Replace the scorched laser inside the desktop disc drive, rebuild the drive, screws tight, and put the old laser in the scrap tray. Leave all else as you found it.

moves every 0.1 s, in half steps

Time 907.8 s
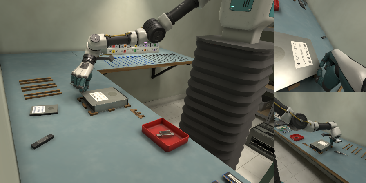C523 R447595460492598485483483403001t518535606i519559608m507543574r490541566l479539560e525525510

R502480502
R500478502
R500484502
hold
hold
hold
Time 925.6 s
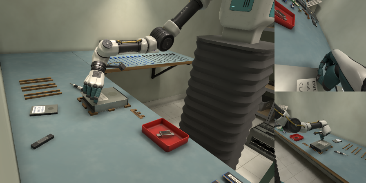C523 R466595432489596473510474404000t517539605i519553608m507543568r490540560l480538554e535533501

hold
hold
hold
R504496503
R504498503
R504498503
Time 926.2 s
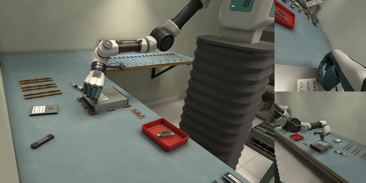C523 R466595432489596473510474404000t517539605i519553608m507543568r490540560l480538554e535533501

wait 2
R502498500
hold
R504498501
R504498501
hold
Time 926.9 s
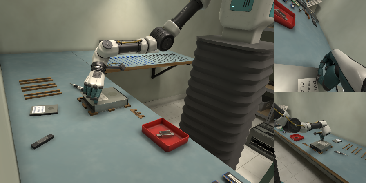C523 R466595432489596473510474404000t517539605i519553608m507543568r490540560l480538554e535533501

hold
hold
hold
R502498502
hold
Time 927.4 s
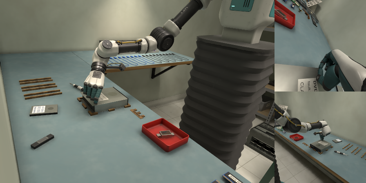C523 R466595432489596473510474404000t517539605i519553608m507543568r490540560l480538554e535533501

R501498504
hold
hold
hold
R502498502
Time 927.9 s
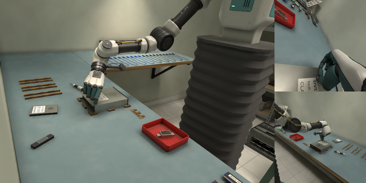C523 R466595432489596473510474404000t517539605i519553608m507543568r490540560l480538554e535532501

hold
R502496502
hold
R502498502
hold
